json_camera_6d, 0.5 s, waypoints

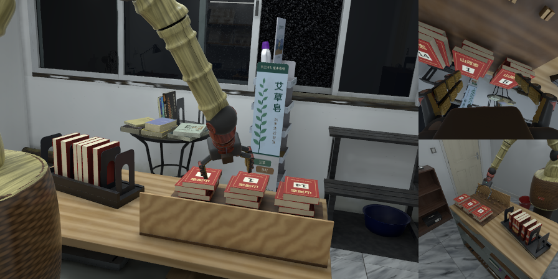R 57 104 1244, 9 57 82, -98 22 -4, 128. Base. Camera 588, 5 -96 -27
{"arm": {"position": [0.057, 0.104, 1.244], "rotation": [0.201, 0.795, -0.572, -0.976, 0.215, -0.044], "gripper": 0.128}, "base": [0.000, 0.000, 0.000]}

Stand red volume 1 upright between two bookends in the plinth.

{"arm": {"position": [0.127, 0.131, 1.227], "rotation": [-0.187, 0.932, -0.310, -0.964, -0.114, 0.239], "gripper": 0.128}, "base": [0.000, 0.000, 0.000]}
